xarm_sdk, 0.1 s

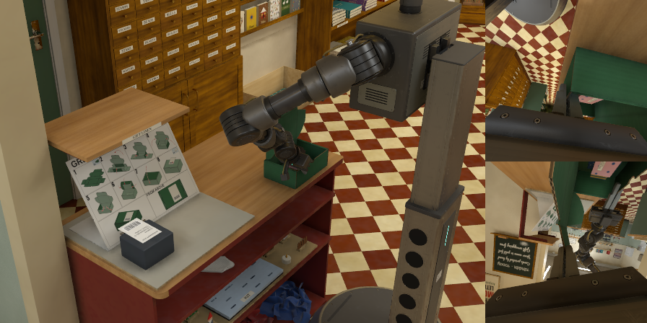R 464 -93 253, 12 96 -24, -92 2 -40, 2. L 348 54 59, -1 -64 -77, 100 -2 0, 3. Base. Camera -655 1751 1213, 52 -69 -50, -80 -60 0
right.set_servo_cartesian([463.8, -93.4, 253.4, -120.5, 62.2, -34.8])
right.set_gripper_position(16)
left.set_servo_cartesian([348.1, 53.7, 59.0, 179.9, 40.1, 88.9])
left.set_gripper_position(21)
base.move(0.0, 0.0, 0.0)

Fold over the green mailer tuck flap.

right.set_servo_cartesian([450.2, -93.0, 240.6, -103.8, 41.7, -21.3])
right.set_gripper_position(4)
left.set_servo_cartesian([347.7, 54.5, 58.8, 180.0, 40.2, 88.8])
left.set_gripper_position(3)
